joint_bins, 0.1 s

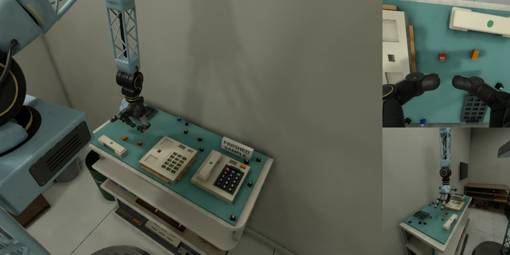R joints -4 65 3 114 9 0 -84, 578 80 130, 1 5 -100, 15 99 5, 18, tips 0 -22 158, 30 123 159, 0 19 160, -30 123 159. Torso joints 904. Base. Camera -98 -452 896, 69 25 -68, 37 -93 3

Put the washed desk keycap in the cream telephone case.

128 135 128 123 127 126 128 30 128 128 128 128 128 128 128 128 128 128 128 128 128 128 128 128
